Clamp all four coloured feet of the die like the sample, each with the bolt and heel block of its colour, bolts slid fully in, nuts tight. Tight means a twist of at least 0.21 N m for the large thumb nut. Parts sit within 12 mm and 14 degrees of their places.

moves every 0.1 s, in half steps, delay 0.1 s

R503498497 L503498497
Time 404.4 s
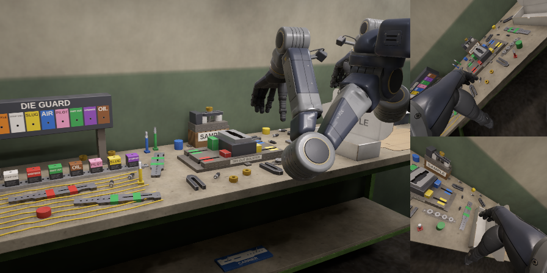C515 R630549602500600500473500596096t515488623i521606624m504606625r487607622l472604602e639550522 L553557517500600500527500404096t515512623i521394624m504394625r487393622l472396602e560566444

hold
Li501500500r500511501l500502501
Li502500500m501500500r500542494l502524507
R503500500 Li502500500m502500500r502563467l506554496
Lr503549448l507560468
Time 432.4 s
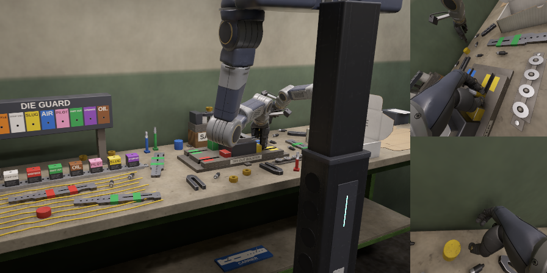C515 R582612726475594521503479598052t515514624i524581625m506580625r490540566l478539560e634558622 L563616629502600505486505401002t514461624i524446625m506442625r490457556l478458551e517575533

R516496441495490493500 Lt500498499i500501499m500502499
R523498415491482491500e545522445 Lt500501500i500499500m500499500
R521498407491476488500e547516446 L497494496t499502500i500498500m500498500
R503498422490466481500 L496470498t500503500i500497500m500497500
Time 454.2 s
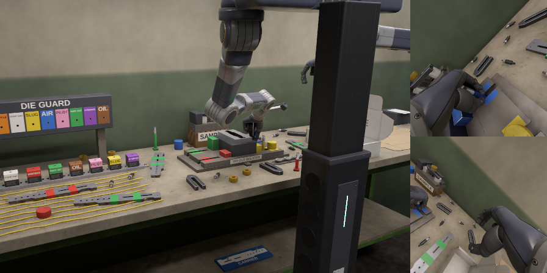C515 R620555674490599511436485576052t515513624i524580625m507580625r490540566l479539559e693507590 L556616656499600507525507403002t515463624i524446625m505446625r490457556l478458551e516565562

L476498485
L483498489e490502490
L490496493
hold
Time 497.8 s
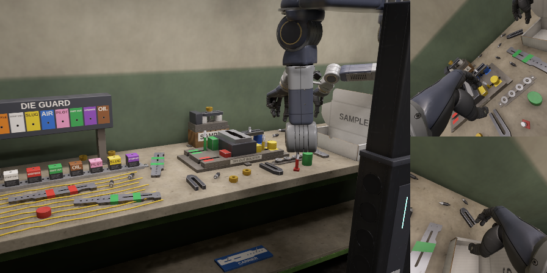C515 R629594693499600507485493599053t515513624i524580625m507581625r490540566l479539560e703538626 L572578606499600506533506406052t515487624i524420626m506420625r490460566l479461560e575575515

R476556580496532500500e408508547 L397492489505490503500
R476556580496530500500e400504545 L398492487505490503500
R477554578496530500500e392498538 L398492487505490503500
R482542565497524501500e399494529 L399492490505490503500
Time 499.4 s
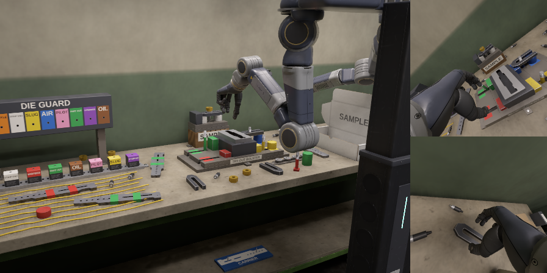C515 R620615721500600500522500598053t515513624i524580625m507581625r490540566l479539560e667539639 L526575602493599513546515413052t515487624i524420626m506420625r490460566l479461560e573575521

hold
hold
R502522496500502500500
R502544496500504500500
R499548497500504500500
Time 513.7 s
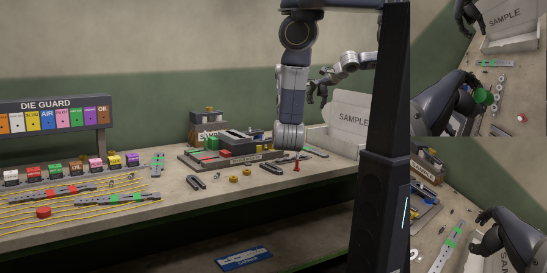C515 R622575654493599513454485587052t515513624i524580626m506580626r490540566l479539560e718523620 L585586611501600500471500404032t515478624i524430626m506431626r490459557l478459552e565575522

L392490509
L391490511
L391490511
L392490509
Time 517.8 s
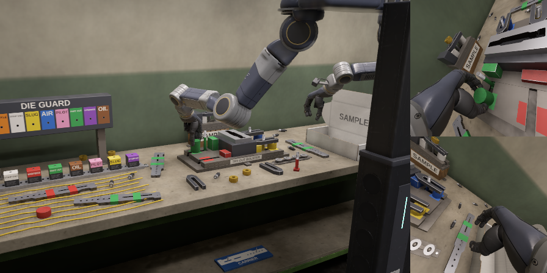C515 R617589645496600509462490592040t515519624i524573626m506574626r490540566l479539560e708538621 L491610622500600500471500404036t515480625i524428626m506429626r490458556l478458551e524560534

R465586441490516497500t500501500i499500500m500499500r500500501l501500500e437570483 L502472496t500507500i500492500m500491500r500500503l500502504
R466584444490516497500i500501500m500501501r500500501 L501450498t500505500m500493500r500501503l500501503
R474568455492514498500l500500501 L503444499i500497500r500501507l501502506e481486497
R482550466496510498500 L503450499l500500503
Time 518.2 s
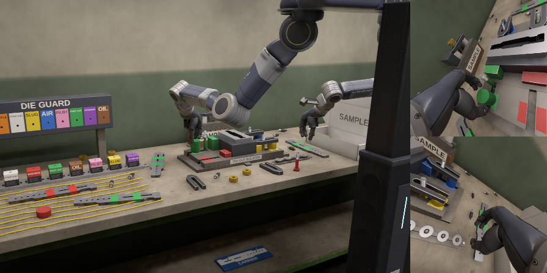C515 R609608632499600502473498596034t515523624i523572625m506572625r490540566l479539559e695553618 L491604622500600500471500404050t515486625i524420626m507421626r490459558l478460553e523559534

R490526481498504499500 L502470496l500500503
L501488498r500500502l500500502
L503498499r500500502
Lr500500502
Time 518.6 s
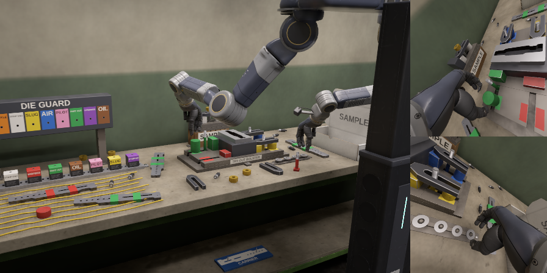C515 R606615628501600500477500597036t515521624i524572625m506573625r490540566l478539560e690558614 L491597622500600500471500404051t515486625i524420626m506420626r490460564l478460558e520557533

R503498499 Ll501500501
hold
R503510499 Ll500501501
R503530499
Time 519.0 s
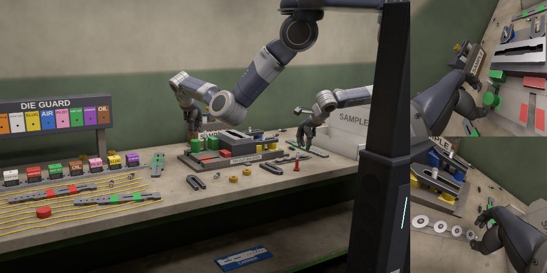C515 R606615628500600500477500597036t515521624i524572625m506573625r490540566l478539560e690558615 L491597622500600500471500404051t515487625i524420626m506420626r490460566l479460559e520557533

R504542497
R504542497500502500500
R503530499
hold
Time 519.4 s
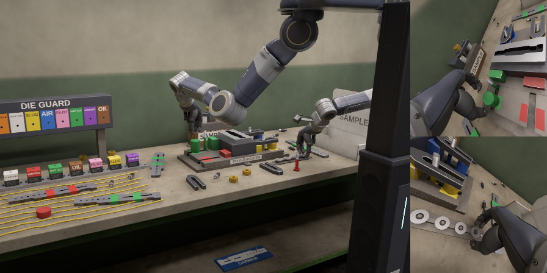C515 R606624628500600500478500598036t515521624i524572625m506573625r490540566l478539560e690559613 L491598622500600500471500404051t515487625i524420626m506420626r490460566l478461560e520557533

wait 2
R503500499
Rt500505500i500496500m500496500
Rt500506500i500495500m500495500
R501498498500498500500t500506500i500495500m500495500
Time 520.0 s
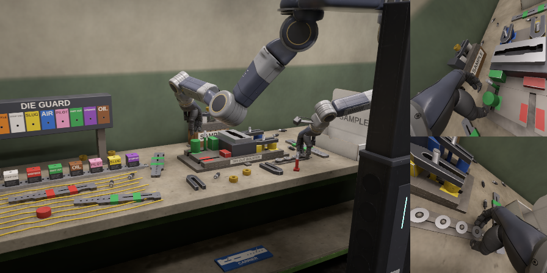C515 R607625628500600500478500598035t515522625i524572625m506572625r490540566l478539560e689559613 L491598622500600500471500404051t515487625i524420626m506420626r490460566l478461560e520557533

R501498498500500500500t500505500i500495500m500495500
Rt500504500i500495500m500495500
Rt500501500i500499500m500499500
Rt500506498i499498499m500497498r500500499l500500499
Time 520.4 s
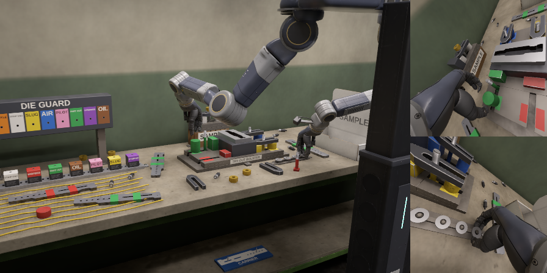C515 R606624628500600500478500598024t515528625i524566626m506567626r490540566l478539560e689559613 L491598622500600500471500404051t515487625i524420626m506420626r490460566l478461560e520557533

Rt501512496i499495498m500495497r500500497l501500497
R503500499500498500500t501515496i499493498m500493497
Rr500500497l501501497
R503496499r500500497l501500497
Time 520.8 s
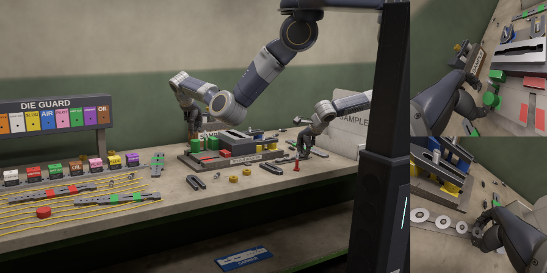C515 R606625628501600500477500597022t515529624i524565625m506567625r490540564l479539557e689559613 L491598622500600500471500404051t515487625i524420626m506420626r490460566l478461560e520557533

R501486498r500500497l501500498
R501470498r500500497l500500498
R497448501502502501500
R490432506r500501497l500500498
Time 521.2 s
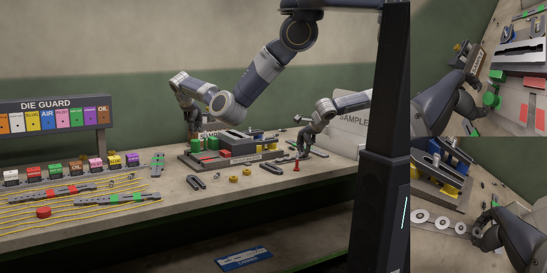C515 R606621628501600500477500597022t515529624i524565625m507567625r491540560l479539555e690559614 L491598622500600500471500404051t515487625i524420626m506420626r490460566l478461560e520557533

R460436520500500500500e465512507
R431448532l500501498e433522508
R419458539r499501498e417518513
R416460540e415504525
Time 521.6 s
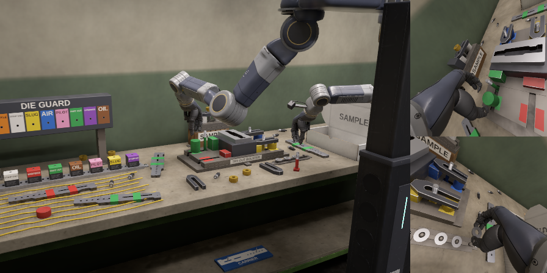C515 R598608632500600500478500597022t515529624i524565625m507567625r491541558l479540552e682561615 L491597622500600500471500404051t515487625i524420626m506420626r490460566l478461560e520557533

R416460540e414488539
R418458541r500502499l500501499e415476546
R418456541e415466546
R416456540e415460541
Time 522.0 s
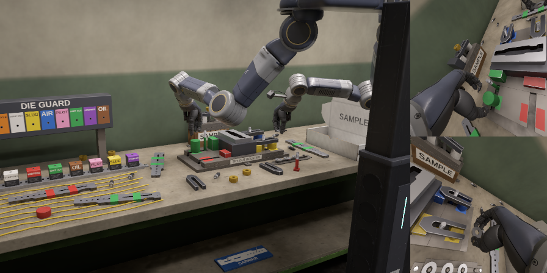C515 R580600641501600500478500598022t515529624i524565625m507567625r490542556l478541551e663559622 L491598622500600500471500404051t515487625i524420626m506420626r490460566l478461560e521557533

R416458540e419454534
R416460540e421452526
R421466538e425454517
R431480534e435462509
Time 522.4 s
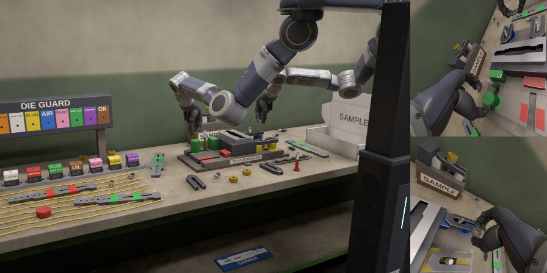C515 R563592649501600500478500598022t515529624i524565625m507567625r490543556l478541551e645549630 L491597622500600500471500404051t515487625i524420626m506420626r490460566l478461560e521557533

R460508520
R490532506
R504528500
hold
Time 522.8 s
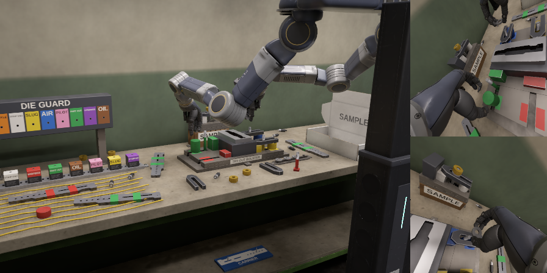C515 R550592654501600500478500598022t515529624i524565625m507567625r490543556l478541551e636545630 L491598622500600500471500404051t515487625i524420626m506420626r490460566l478461560e521557533

hold
hold
hold
hold
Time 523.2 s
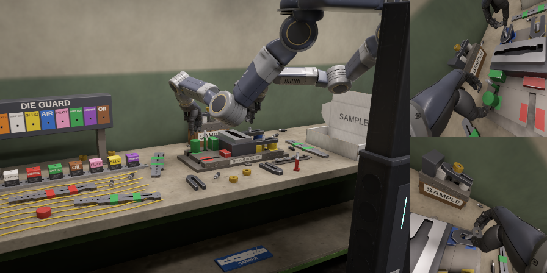C515 R551594655500600500478500597022t515529624i524565625m507567625r490543556l478541551e636546629 L491598622500600500471500404051t515487625i524420626m506420626r490460566l478461560e521557533

R505498498
R507498499
hold
hold
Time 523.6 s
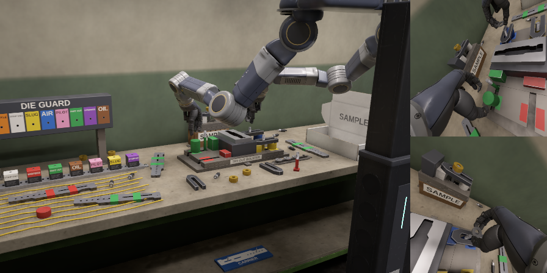C515 R551594655500600500478500598022t515529624i524565625m507567625r490543556l478541551e636546629 L491598622500600500471500404051t515487625i524420626m506420626r490460566l478461560e521557533

hold
R501510494
R501520489
R502524488
R502520492
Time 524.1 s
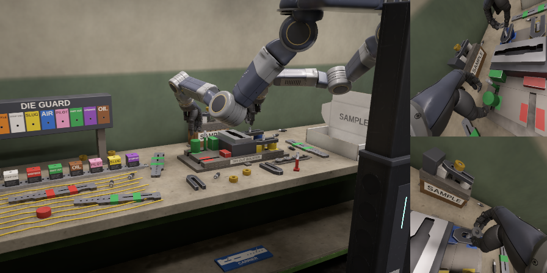C515 R551596654500600500478500598022t515529624i524565625m507567625r490543556l478541551e636547629 L491598622500600500471500404051t515487625i524420626m506420626r490460566l478461560e521557533

hold
R504502497
hold
hold
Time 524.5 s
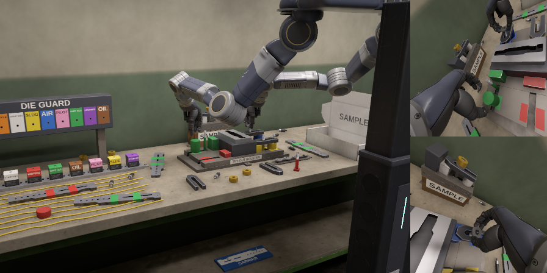C515 R551599652500600500478500597022t515529624i524565625m507567625r490543556l478541551e636548628 L491598622500600500471500404051t515487625i524420626m506420626r490460566l478461560e521557533

R504500500
R504500502
R504500502
R503500499
R503502499
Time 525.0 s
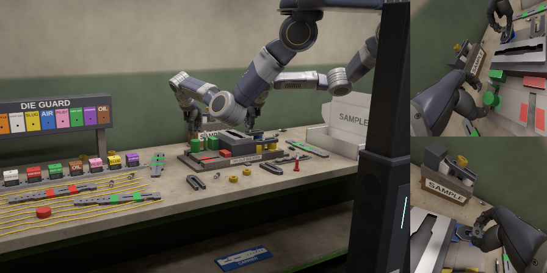C515 R551599653500600500478500597022t515529624i524565625m507567625r490543556l478541551e637548627 L491598622500600500471500404051t515487625i524420626m506420626r490460566l478461560e521557533

R503504499
R503506499
R503506499
hold
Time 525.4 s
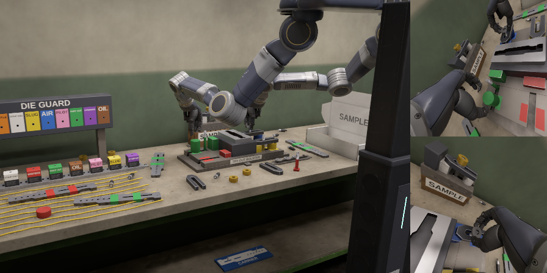C515 R551600653500600500478500598022t515529624i524565625m507567625r490543556l478541551e636548627 L491598622500600500471500404051t515487625i524420626m506420626r490460566l478461560e521557533

hold
hold
R504506497
R504512497
R503510499
